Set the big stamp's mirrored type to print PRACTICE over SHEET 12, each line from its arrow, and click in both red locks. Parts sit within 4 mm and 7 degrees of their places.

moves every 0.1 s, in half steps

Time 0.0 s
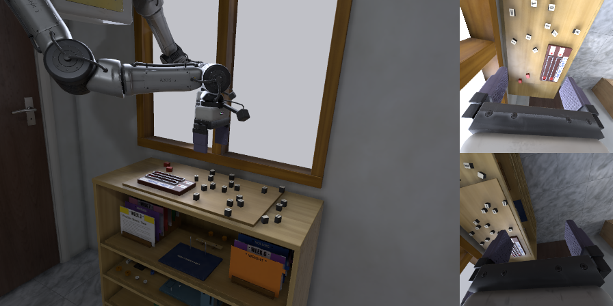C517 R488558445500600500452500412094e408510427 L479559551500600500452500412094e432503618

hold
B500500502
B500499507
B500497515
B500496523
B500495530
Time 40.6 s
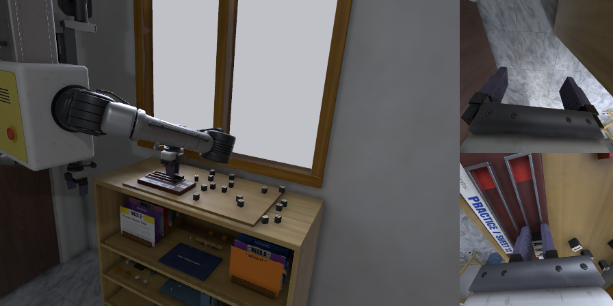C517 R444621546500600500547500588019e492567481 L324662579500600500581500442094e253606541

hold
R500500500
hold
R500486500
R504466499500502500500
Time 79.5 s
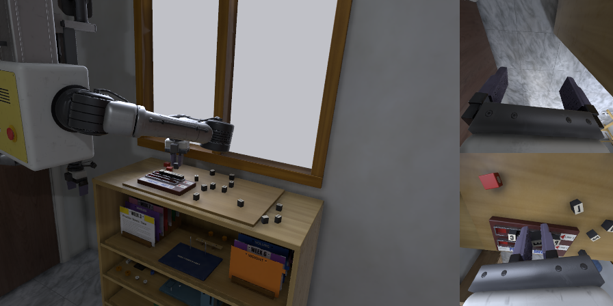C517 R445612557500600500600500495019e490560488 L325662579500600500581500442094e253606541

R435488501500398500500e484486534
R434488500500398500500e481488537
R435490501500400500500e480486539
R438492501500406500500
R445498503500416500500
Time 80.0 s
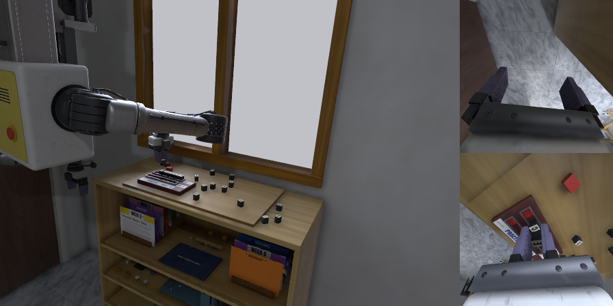C517 R428610557500600500567500575019e485556498 L325662579500600500581500442094e253606541

R460514501500438500500
R477528500500464500500
R491536497499486501500
R499536499
R500524500
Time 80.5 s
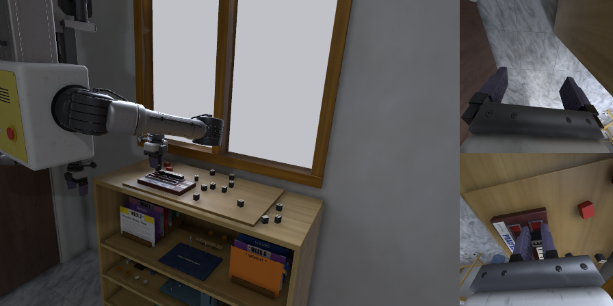C517 R424617557500600500547500588019e482560501 L325662579500600500581500442094e253606541

R500512500
R501504501
hold
R500500500
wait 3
R500502500501498499500
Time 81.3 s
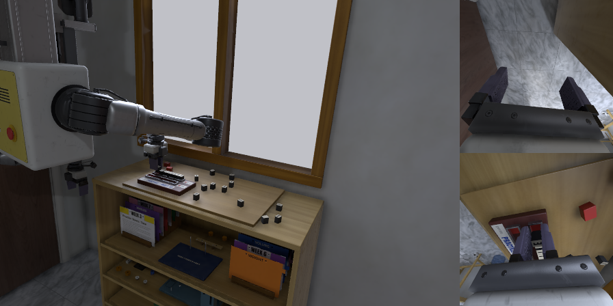C517 R424618557500600500548500588019e482561501 L324662579500600500581500442094e253606541

hold
R500506500
R500510500
R501510499
R506508497
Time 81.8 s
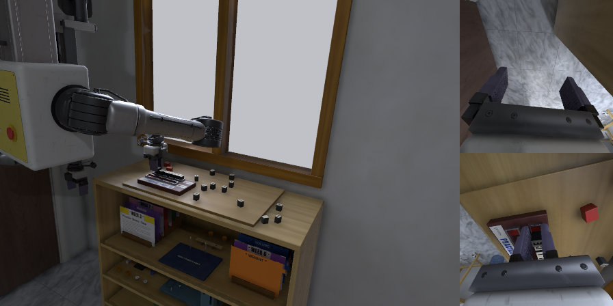C517 R424620557501600500547499588019e482562501 L324662579500600500581500442094e253606541

R510506496
R510506496
R510506496
R510506496
hold
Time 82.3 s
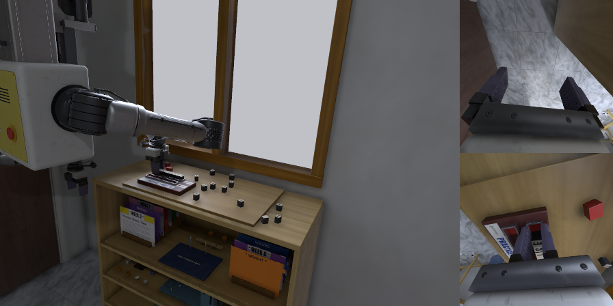C517 R426621556500600500547499588019e483562499 L324662579500600500581500442094e253606541

hold
R503502500500500500510
hold
hold
hold
R500500500
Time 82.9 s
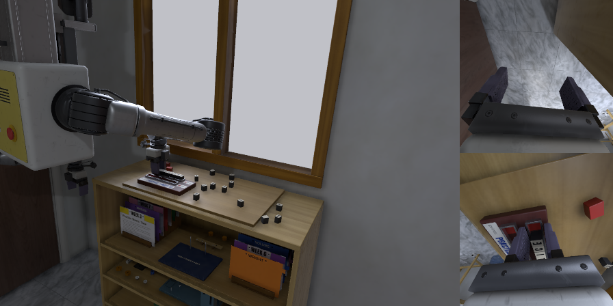C517 R427622556500600500547500588029e484563498 L325662579500600500581500442094e253606541

R500486500
R501466499
R517458491500510500500
R538464478500524500500
R564478462500538500500e540478444
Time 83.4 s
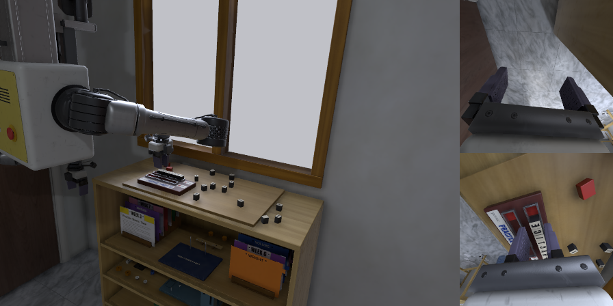C517 R432614553500600501556499583029e487559495 L324662580500600500581500442094e253606541

R588496449500552500500
R602508443500560500500
R605510440499564501500
R602510440499564501500
R603510439499562499500
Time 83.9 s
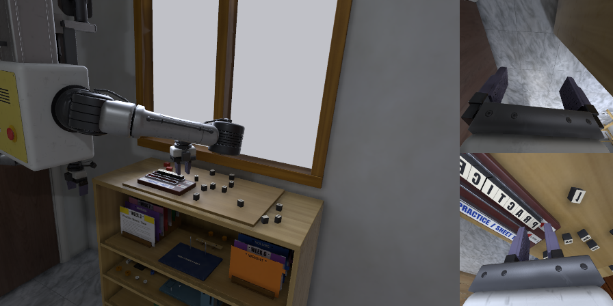C517 R458615538500600500592500540029e498557470 L324662579500600500581500442094e253606541

R604510441499562499500
R605510440500562500500e515488406
R605510440500562500500e511484411
R604510441500562500500
R605510440500564500500
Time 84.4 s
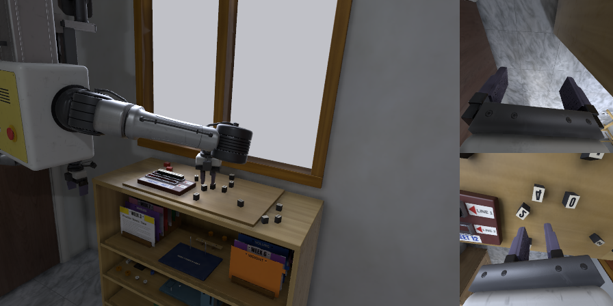C517 R486618522500600500599500484029e502555446 L325662579500600500581500442094e253606541

R604510441500564500500
R603510439499562499500
R604510441499562499500
R598508444500558500500
R587508450500552500500e497488469
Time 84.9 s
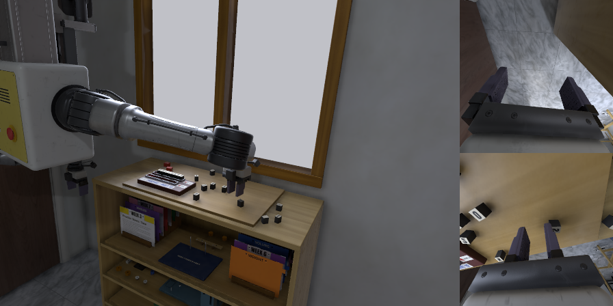C517 R512621506499600500575500434029e501553429 L325662579500600500581500442094e253606541

R560506466501536499500
R527506487501516499500
R504506499
hold
hold
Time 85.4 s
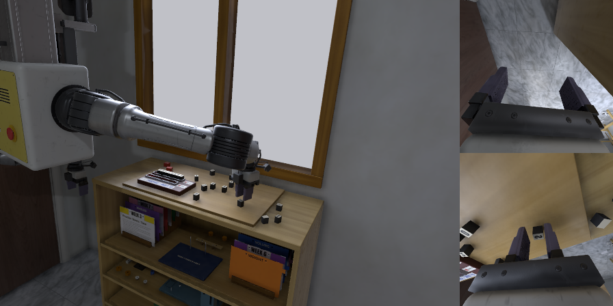C517 R518622503500600500567500426029e500552427 L324662579500600500581500442094e253606541

hold
R499516499
R497530500
R497526500
R500512500499500499471
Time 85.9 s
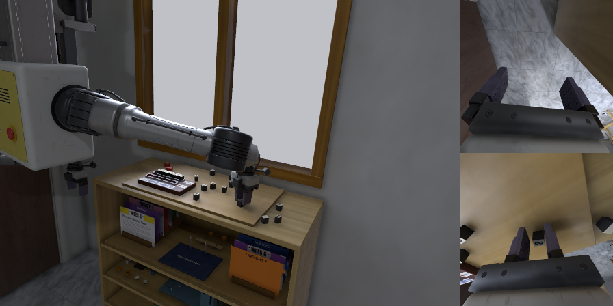C517 R517626503500600500567500426029e500554428 L324662579500600500581500442094e253606541

hold
R500500500500500500500
R500500500
hold
hold
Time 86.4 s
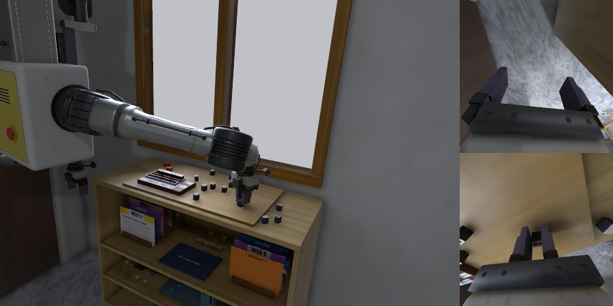C517 R518626503500600500567500426019e500554428 L324662579500600500581500442094e253606541

R497498500500498500500
R482490507500486500500
R459480516500468500500
R431478531500448500500
R409480540500432500500
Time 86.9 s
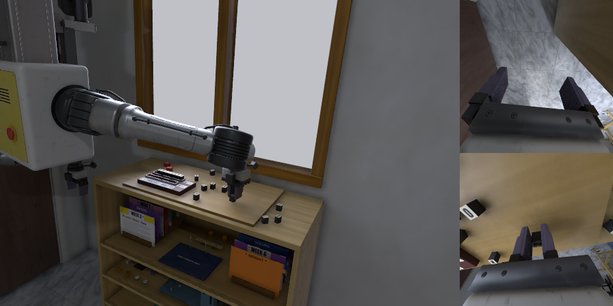C517 R507623508501600500585500448019e501553429 L325662579500600500581500442094e253606541

R396484545500422500500
R392486543499418501500e505504547
R392486543499418501500e505502555
R393484545500420500500e504502562
R393486545500420500500
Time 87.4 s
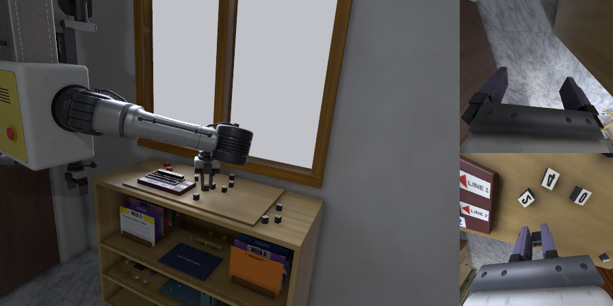C517 R479619519501600500598499519019e502554441 L325662579500600500581500442094e253606541

R393486545500420500500
R393486545499420501500
R396486545499420501500
R402488542501424501500e485500591
R412494537501434501500
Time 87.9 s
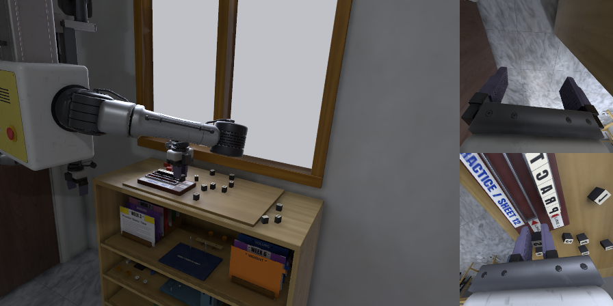C517 R454615530501600500566499575019e500556463 L324662579500600500581500442094e253606541

R437506525500454500500
R465516513500474500500
R487516504500488500500
R499510501
hold
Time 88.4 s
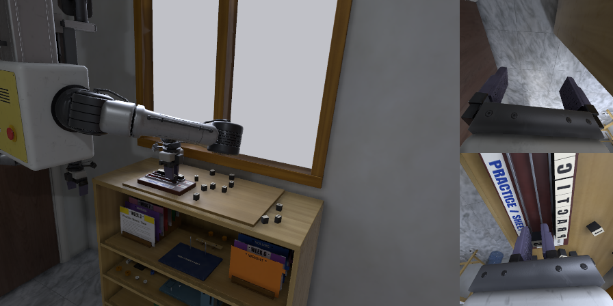C517 R445618533501600500546499589019e497558472 L325662579500600500581500442094e253606541

R500502500
hold
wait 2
R500502500
R500504500499500501500
R499506499
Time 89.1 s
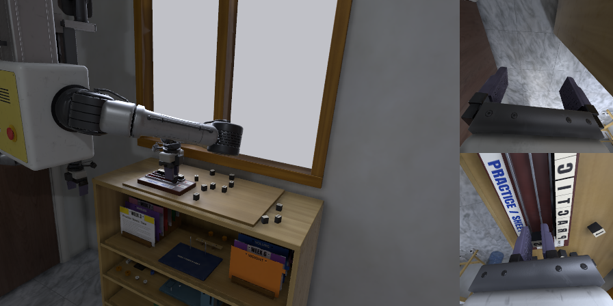C517 R445619533500600500547500588019e497559472 L324662579500600500581500442094e253606541

R500508500
R500510500
R501512499
R503510497
R504506499
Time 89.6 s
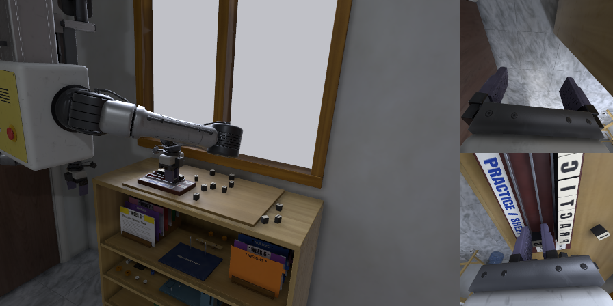C517 R446621533500600500547500589019e497560472 L324662579500600500581500442094e253606541

hold
hold
R500502500500500500510
hold
hold
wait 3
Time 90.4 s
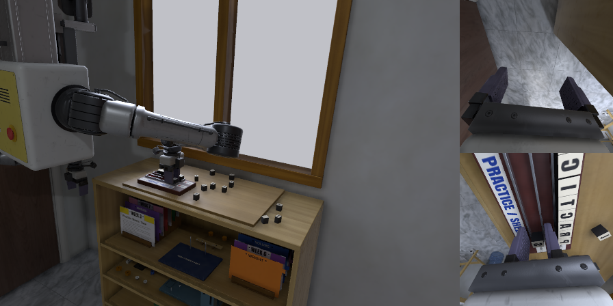C517 R446622533500600500547500588029e497560471 L325662579500600500581500442094e253606541

R501492501
R501472501500502500500
R511458505500508500500
R533462515500524500500
R559478526500542500500
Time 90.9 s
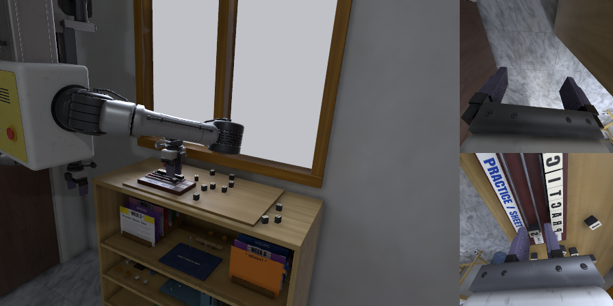C517 R449615534500600500553500585029e498557470 L324662579500600500581500442094e253606541

R584496539500560500500
R600508549500570500500
R609514552500576500500e500500500
R609516552501578499500e497500509
R609516552501578499500
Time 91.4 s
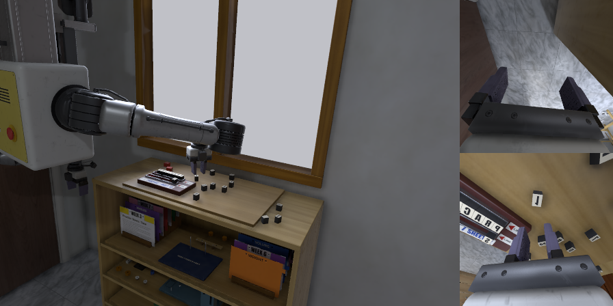C517 R471616545499600500590501544029e498556469 L324662579500600500581500442094e253606541

R609516552501576499500
R607516550500576500500
R603516549500574500500
R593514545500568497500
R571512535500552497500
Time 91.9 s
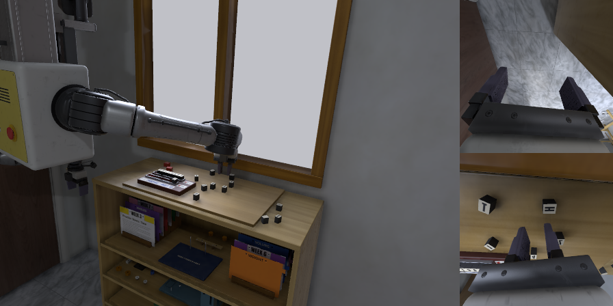C517 R501620559499600500596501471029e495559479 L325662579500600500581500442094e253606540

R537508519501528499500
R510506507
R500504500
hold
hold
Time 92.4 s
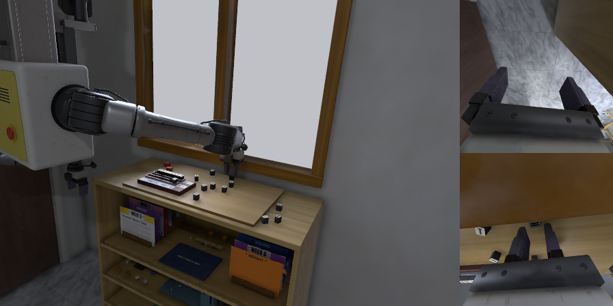C517 R506622561500600500591500459029e493560482 L324662579500600500581500442094e253606541

R500516500500498500500
R500530497499496499500e497506506
R499528499
R499512501500498500471
R499504501
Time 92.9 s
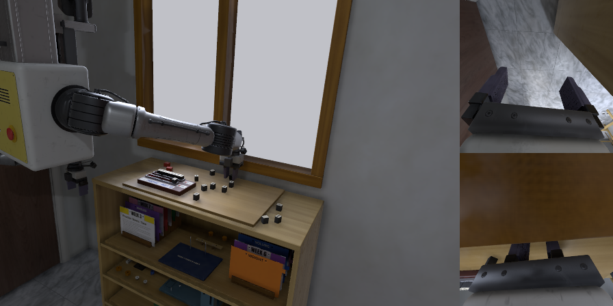C517 R506626561500600500592500461029e493562483 L324662579500600500581500442094e253606541

hold
hold
hold
hold
R497498497500504500500
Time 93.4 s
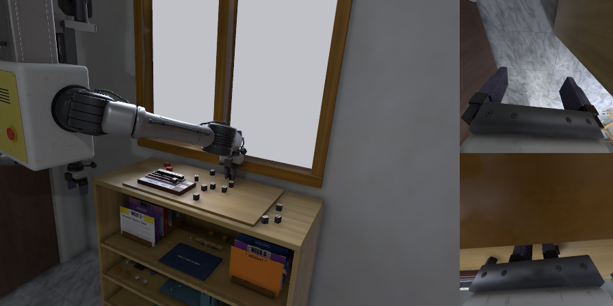C517 R506627561500600500592500461019e493562483 L325662579500600500581500442094e253606541

R480486492500516500500
R456474482500532500500
R426470470500554500500
R404470461500570500500
R392472457499580501500
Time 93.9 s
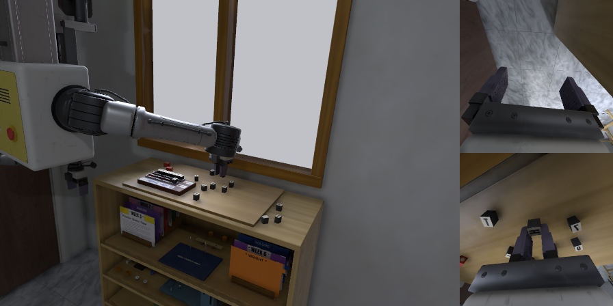C517 R495621557501600500577499436019e496560475 L325662579500600500581500442094e253606541

R389474454499582501500e509498470
R386474454500584503500e507498479
R387474456501584501500
R387474456499584501500
R387474456499582501500
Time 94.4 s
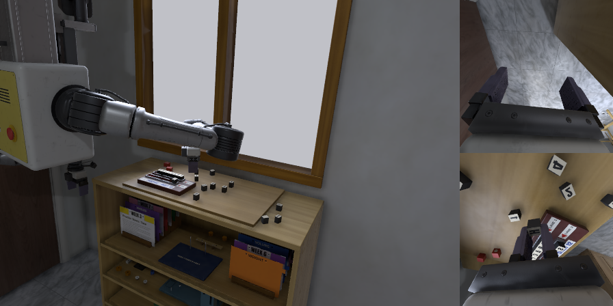C517 R463614544500600500506500400019e497561470 L325662579500600500581500442094e253606541

R393478458499578501500
R406488462499570501500
R433506474500550500500
R462524485500530500500e492518509
R484534493
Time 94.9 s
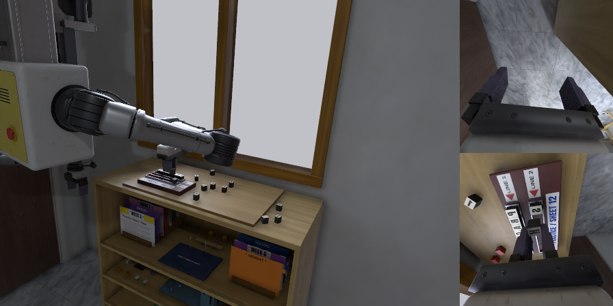C517 R442613536500600500455500411019e495567473 L324662579500600500581500442094e253606541

R496534499
R500526500
R500514500
hold
hold
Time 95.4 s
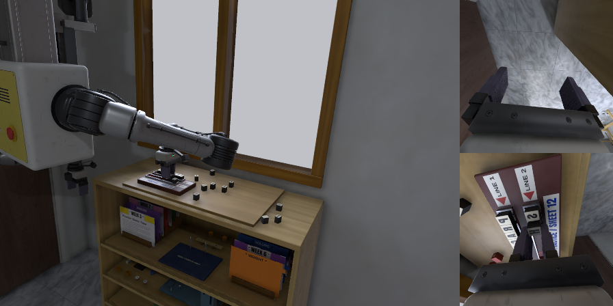C517 R441618535500600500454500411019e494569473 L325662579500600500581500442094e253606541

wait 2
R499502501500502500500
R500506500
R500510500
R503512500
R503512500
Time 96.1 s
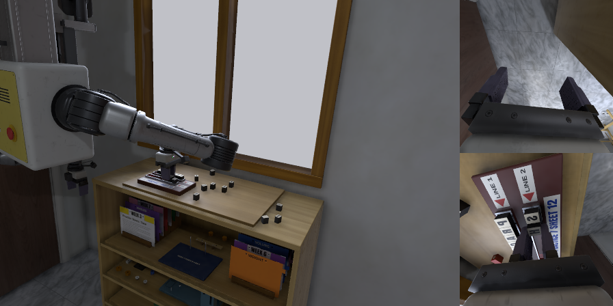C517 R441620535500600500453500412019e494570473 L325662579500600500581500442094e253606541

R504510499
hold
R501502499
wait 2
R500500500500500500510
hold
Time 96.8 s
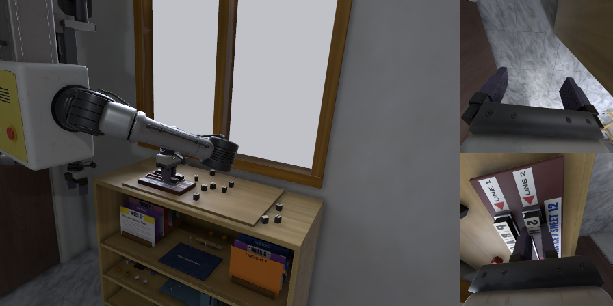C517 R442621535500600500453500412019e494571472 L325662579500600500581500442094e253606541

hold
hold
hold
hold
R500492500
R503472500500498500500
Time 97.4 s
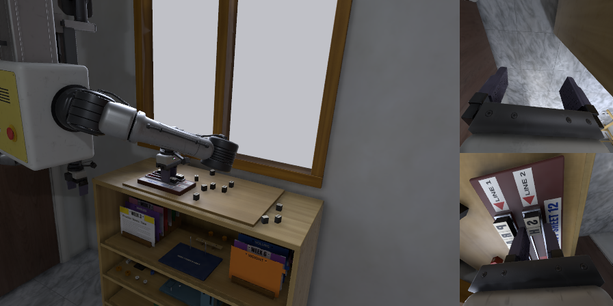C517 R442621535500600500453500412029e494571472 L324662579500600500581500442094e253606541

R517458497500494500500
R544462489500482500500
R575478480500470500500
R603496471500458500500
R621508466500452500500e524466415
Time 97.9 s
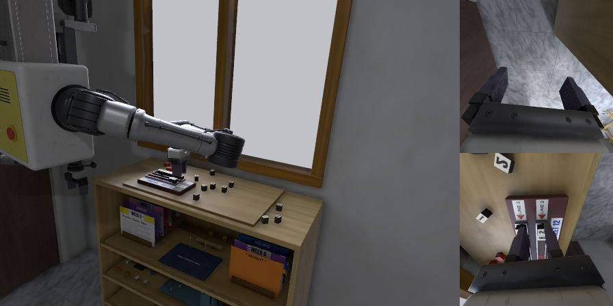C517 R456614531500600500472500404029e499564462 L325662579500600500581500442094e253606541

R627514466500450500500e518468418
R627512466500448500500e511472428
R625514468500448500500e506480439
R625514468500448500500e503484448
R627514466499448499500e502484458
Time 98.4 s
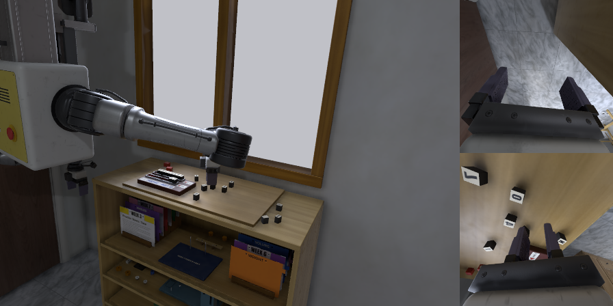C517 R486617524499600500513500401029e501557443 L324662579500600500581500442094e253606541

R627512466500448497500
R627512466500448500500
R625512468500448500500
R625512468500448500500
R625514468501446499500
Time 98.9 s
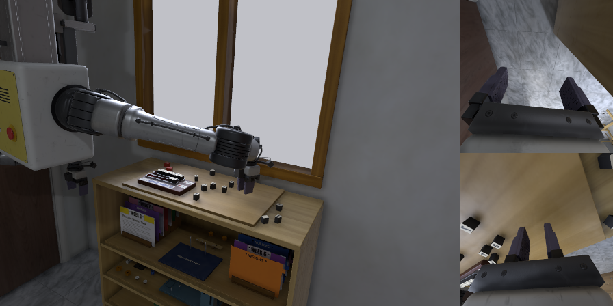C517 R523621514499600500560500420029e501555437 L325662579500600500581500442094e253606541

R625514468501446499500
R620514468499450499500e502502532
R608510474499454499500
R584508481500464497500
R544508492501480499500
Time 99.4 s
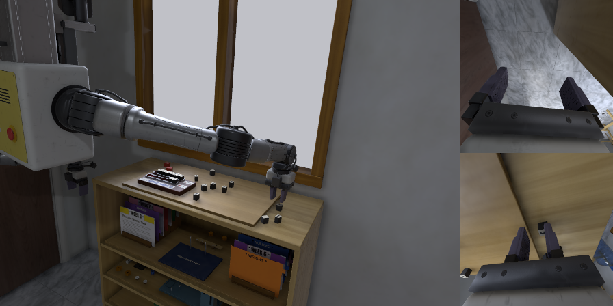C517 R552624506500600500587500451029e502557445 L325662579500600500581500442094e253606541

R511508500
hold
hold
hold
R500500500
hold
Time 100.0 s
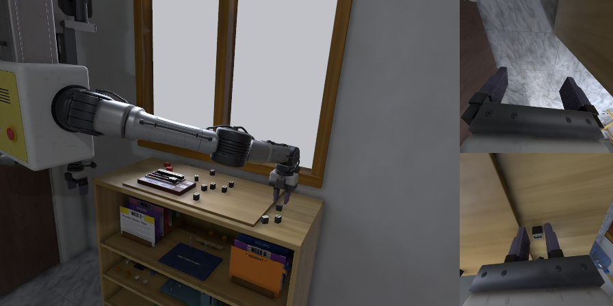C517 R554625506500600500589500454029e501557446 L325662579500600500581500442094e253606541

hold
R499516499
R499530499
R499526499
R500512500500500500471
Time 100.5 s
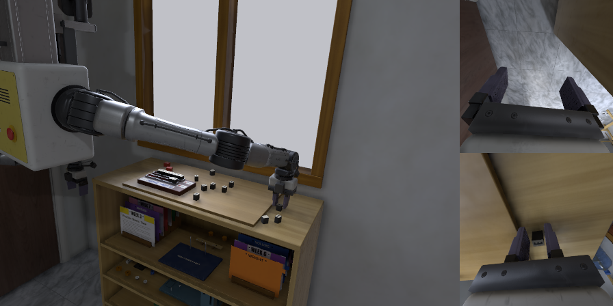C517 R553629505500600500589500454029e501559447 L324662579500600500581500442094e253606541

hold
hold
R500500500
hold
hold
R499498501
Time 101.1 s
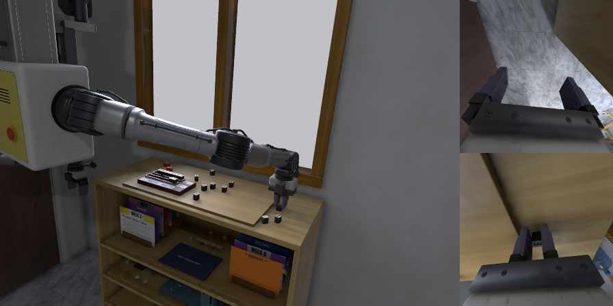C517 R554629505500600500589500454019e501560447 L325662579500600500581500442094e253606541

R492482503500496500500
R480464506500492500500
R452460512500480500500
R421468521500470500500
R394478529500460500500e502478466
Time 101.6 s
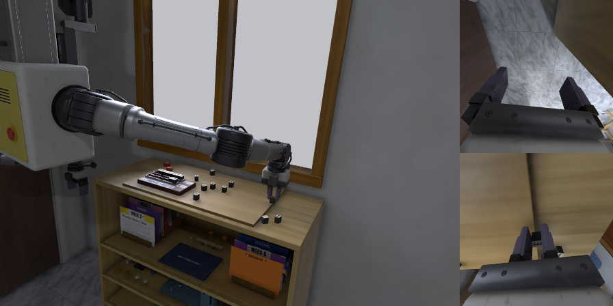C517 R547623507500600500593500463019e502556441 L325662579500600500581500442094e253606541

R380482532499454501500
R376484534499452501500
R379486534500454503500
R378486535500454503500
R378486535500452500500
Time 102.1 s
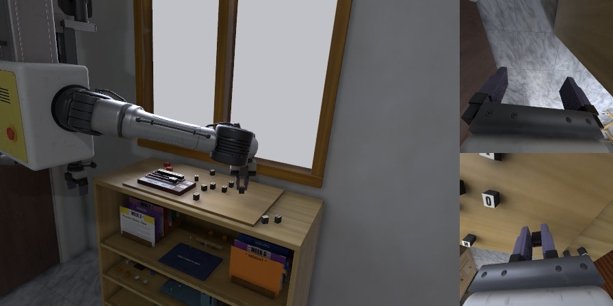C517 R516618516500600500600500503019e502554438 L325662579500600500581500442094e253606541

R375486535500452500500
R376486534500452503500e502498535
R378486535500452503500
R379484536500452500500
R378486535500454500500
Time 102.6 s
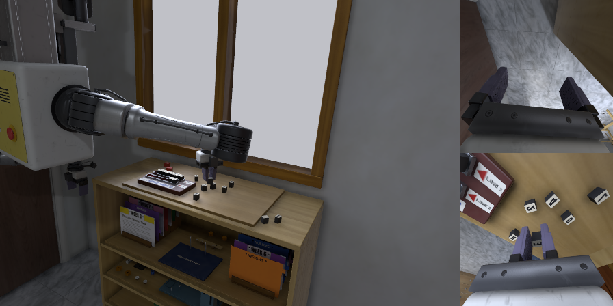C517 R484614525500600500589500545019e502555448 L325662579500600500581500442094e253606541

R378486532500454500500
R379486534499454501500
R379486534499452501500e483504592
R386488532500456500500
R397494529500460500500
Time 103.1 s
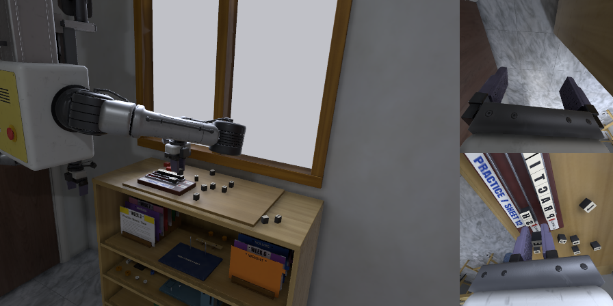C517 R452610533501600500562500578019e498557470 L325662579500600500581500442094e253606541

R425510520500472503500
R456528511500484503500
R483538503500494500500
R496536501
R500524500
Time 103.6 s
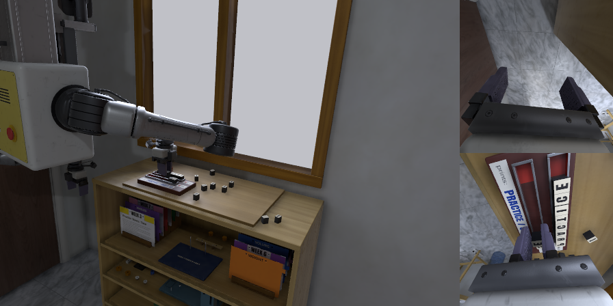C517 R438616537500600500547500588019e494562479 L325662579500600500581500442094e253606541

R500514500
hold
R503502500
hold
hold
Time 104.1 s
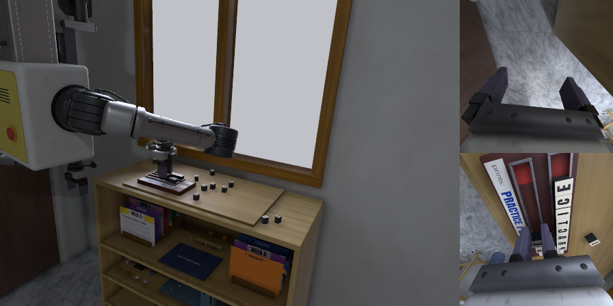C517 R438618537500600500547500588019e494563479 L324662579500600500581500442094e253606541

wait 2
R500500500500498500500
R500504500
R500508500
R500512500
R501512499
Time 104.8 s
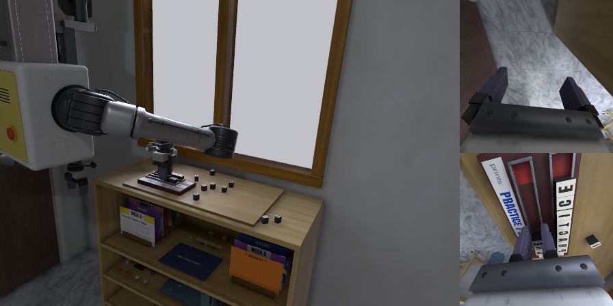C517 R438620537500600500547500589019e494563479 L324662579500600500581500442094e253606541

R504512499
hold
R503502497
R501502499
hold
R500502500500500500510
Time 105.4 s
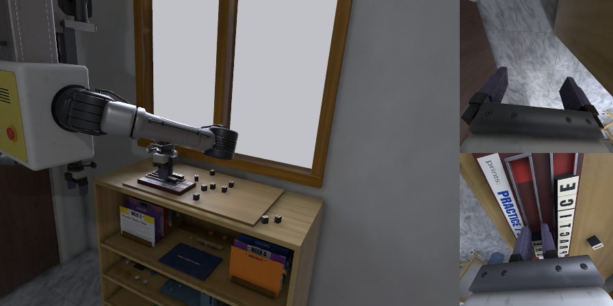C517 R438621537500600500547500588019e494564478 L325662579500600500581500442094e253606541

hold
hold
hold
R500498500
R501484499
